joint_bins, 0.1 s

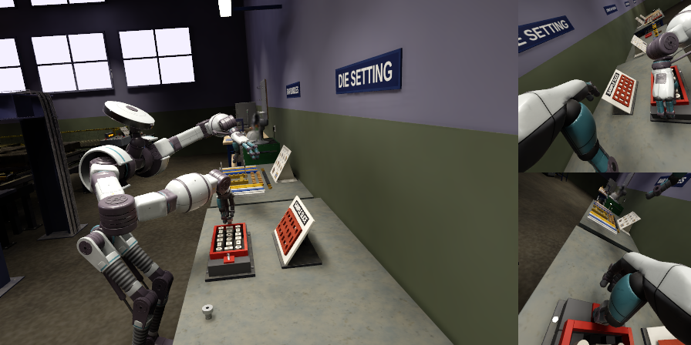R joints 103 54 -80 117 102 -56 -33, 599 -79 958, 0 7 -100, 3 100 7, 48, tips 25 23 154, 34 91 154, 9 91 154. L joints 145 64 -101 123 89 -50 25, 656 148 1187, 15 -13 -98, -75 63 -19, 119, tips 21 37 138, 30 -152 138, 5 -152 139. Torso joints 430. Base. Camera 1044 -1515 1497, -18 96 -22, 98 17 -8

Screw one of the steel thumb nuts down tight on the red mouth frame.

128 128 128 128 128 128 128 72 128 128 128 128 128 128 128 128 128 128 128 128 128 128 128 128 255 128 128 128 128 128 128 128 128 128 128 128 128 128
